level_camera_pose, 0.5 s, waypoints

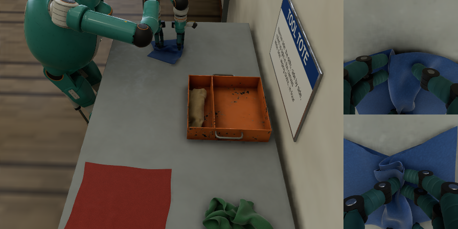R -64 995 1489, 13 99 -2, 9 1 100, 0, tips 0 -9 146, 12 10 145, -12 7 147. L 40 990 1478, -1 100 0, -10 0 -100, 29, tips 0 23 145, 12 -24 146, -12 -24 146. Base. Camera 1022, 0 71 70, 100 0 0
R484749622513599498509501600000t500500500i500500500m500500500 L510748619499600500490500400029t500500500i500500500m500500500 B500500500

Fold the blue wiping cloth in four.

Rt500531479i500479489m500474485 L510748619499600500490500400014t500491500i500507500m500507500
